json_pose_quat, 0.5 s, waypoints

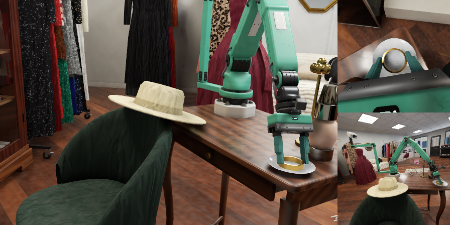R 304 468 27, 25 38 -89, 90 -43 7, 63. Camera 1108 924 382, -61 -75 -27, -78 62 4
{"arm": {"position": [0.304, 0.468, 0.027], "rotation": [0.096, -0.818, -0.526, -0.214], "gripper": 0.063}}

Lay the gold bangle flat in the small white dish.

{"arm": {"position": [0.304, 0.469, 0.025], "rotation": [0.098, -0.817, -0.526, -0.213], "gripper": 0.078}}
